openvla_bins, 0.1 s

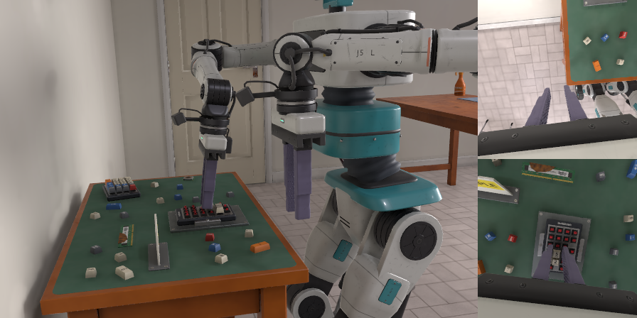R -77 101 1162, -10 97 20, -18 -21 96, 22. L 100 83 833, 4 97 22, -24 -20 95, 33. Base. Camera 1181, -4 -97 -22

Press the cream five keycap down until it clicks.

131 125 128 130 131 116 44 128 128 128 128 128 128 65 128 128 128
